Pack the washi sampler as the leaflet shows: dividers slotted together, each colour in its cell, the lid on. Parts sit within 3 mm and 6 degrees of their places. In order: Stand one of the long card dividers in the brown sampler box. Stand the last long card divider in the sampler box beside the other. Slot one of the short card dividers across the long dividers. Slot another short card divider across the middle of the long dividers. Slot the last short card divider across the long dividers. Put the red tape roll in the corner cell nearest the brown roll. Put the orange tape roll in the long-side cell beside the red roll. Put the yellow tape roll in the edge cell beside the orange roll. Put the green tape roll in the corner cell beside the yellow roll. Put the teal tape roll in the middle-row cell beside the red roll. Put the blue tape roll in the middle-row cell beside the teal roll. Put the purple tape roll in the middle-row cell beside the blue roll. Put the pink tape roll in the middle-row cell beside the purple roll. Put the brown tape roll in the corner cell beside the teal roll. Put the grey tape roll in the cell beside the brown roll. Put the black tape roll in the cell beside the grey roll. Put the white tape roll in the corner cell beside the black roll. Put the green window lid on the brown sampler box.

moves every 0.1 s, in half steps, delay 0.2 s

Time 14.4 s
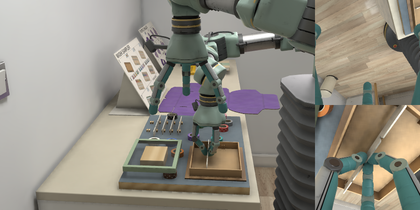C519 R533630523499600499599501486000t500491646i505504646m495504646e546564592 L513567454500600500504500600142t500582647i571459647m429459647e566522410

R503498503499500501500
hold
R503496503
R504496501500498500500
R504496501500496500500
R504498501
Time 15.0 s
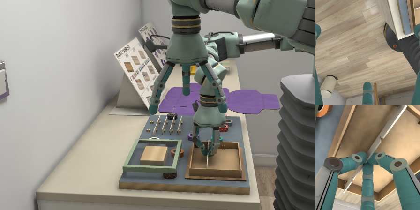C519 R534630523499600498599501486000t500491647i505504646m495504646e546564593 L513567454500600500504500600142t500582647i571459647m429459647e566522410

R501500501500500500500
R500502503500504500500
hold
hold
hold
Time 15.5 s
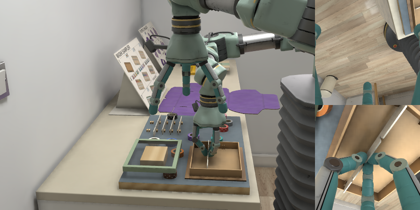C519 R534630523499600499599501486000t500491646i505504646m495504646e546565593 L513567454500600500504500600142t500582647i571459647m429459647e566522410

R501502501
R503506500
R503510500
R501510501
R501506501
hold
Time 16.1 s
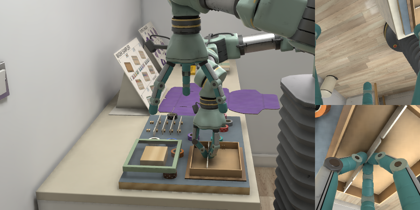C519 R533632522499600499599501485000t500491646i505504646m495504646e547566592 L513567454500600500504500600142t500582647i571459647m429459647e566522410

hold
Rt500510495i489493493m511493493
R501496501t500503499i496497498m504498498
Rt500499500i501500500m499500500
Rt500498500i502501500m498501500
Rt500497499i503501499m497501499
Rt500496499i503502499m497502499
R503490503t500495500i506503500m494503500
